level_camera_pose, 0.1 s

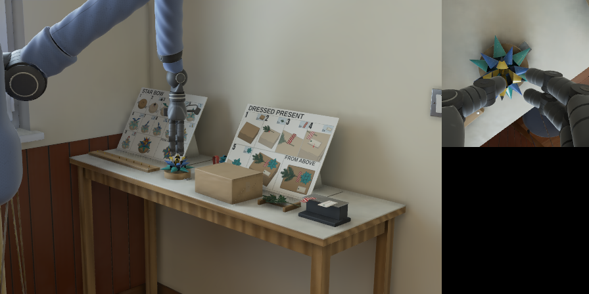R -156 535 2339, 0 100 -4, -1 -4 -100, 24, tips 0 -24 176, 15 22 178, -15 23 178. Base. Camera 645, 0 22 98, 100 -1 0
R461634835500600496499496400024t500500500i500500500m500500500 B500500500

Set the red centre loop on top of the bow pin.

R467631839500600497486497401024
